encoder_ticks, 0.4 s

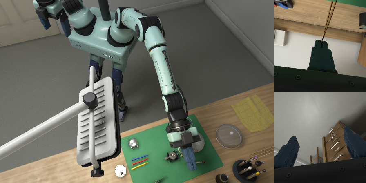R joints -46 19 2 79 -18 93 48, 295 34 270, 0 0 -100, 0 100 0, 94. L joints 34 39 -11 60 -7 -2 3, 528 703 104, 68 61 -40, -66 75 0, 1. Torso joints 321. Camera 782 622 828, -51 -24 -82, -43 90 0
1521,2265,2073,2945,1838,3109,2596,94,2437,2490,1920,2730,1968,2023,2078,1,321

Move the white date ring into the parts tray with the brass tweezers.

1521,2265,2073,2945,1838,3109,2596,94,2517,2473,2010,2761,1929,2003,2060,0,321
